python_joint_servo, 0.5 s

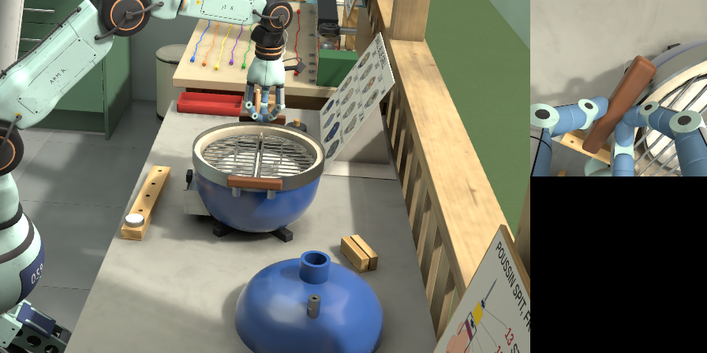R joints -31 31 63 -4 77 122, 498 300 193, -2 2 -100, 0 -100 -2, 10, tips 0 -18 145, 6 9 141, -4 9 142. Torso joints 160. Base. Camera 551 -1384 901, -2 89 -46, 100 5 6
arm.servo_j([-0.543, 0.533, 1.101, -0.076, 1.349, 2.128])
arm.gripper.move(0.010)
arm.move_thumb(0.000, -0.018, 0.145)
arm.move_index(0.006, 0.009, 0.141)
arm.move_middle(-0.004, 0.009, 0.142)
torso.move(0.160)
base.move(0.000, 0.000, 0.000)

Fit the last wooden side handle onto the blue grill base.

arm.servo_j([-0.543, 0.532, 1.101, -0.076, 1.351, 2.127])
arm.gripper.move(0.015)
arm.move_thumb(0.000, -0.023, 0.145)
arm.move_index(0.009, 0.011, 0.142)
arm.move_middle(-0.008, 0.011, 0.142)
